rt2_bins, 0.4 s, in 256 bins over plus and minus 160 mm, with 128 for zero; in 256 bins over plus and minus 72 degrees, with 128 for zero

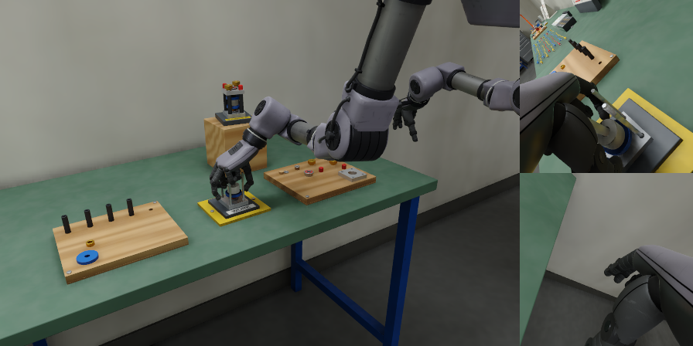R 612 -204 945, 4 -22 -97, 99 -12 7, 96, tips 15 -12 123, 26 105 124, 5 106 125, -16 106 122, -40 102 103. L 449 432 907, 0 0 -100, 0 -100 0, 29, tips 11 -12 120, 23 -66 109, 5 -44 63, -15 -90 121, -28 -40 51. Base. Camera -494 620 1365, 88 -25 -40, -28 -96 -3

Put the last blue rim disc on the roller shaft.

0 128 128 128 128 128 128 0 128 128 128 128 128 128 128 128 128 128 128 128 128 128 128 128 129 142 128 128 128 180 128 128 129 128 128 128 128 128 128 128 128 128 128 128 128 128 128 128
